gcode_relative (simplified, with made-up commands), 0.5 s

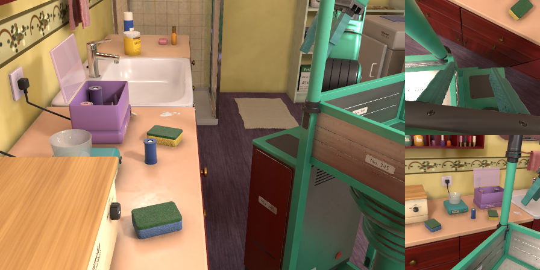R 178 170 297, 9 43 -90, 98 -21 0, 66. Camera -490 962 530, 75 -50 -43, -55 -83 2

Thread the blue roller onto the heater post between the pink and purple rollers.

G91 G1 X85.5 Y78.5 Z-30.2 A5.7 B-8.5 C-8.2 S66.3
